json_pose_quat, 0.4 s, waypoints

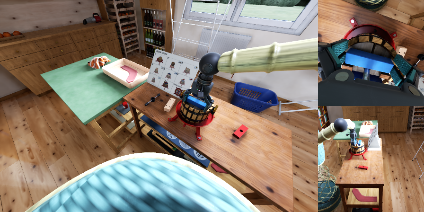R 571 49 943, -1 1 -100, 19 98 1, 112. Camera 120 37 1375, 59 32 -74, 47 -88 0
{"arm": {"position": [0.571, 0.049, 0.943], "rotation": [0.003, -0.097, -0.995, -0.003], "gripper": 0.112}}

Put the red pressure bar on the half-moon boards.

{"arm": {"position": [0.573, 0.038, 1.005], "rotation": [0.002, -0.097, -0.995, -0.002], "gripper": 0.106}}
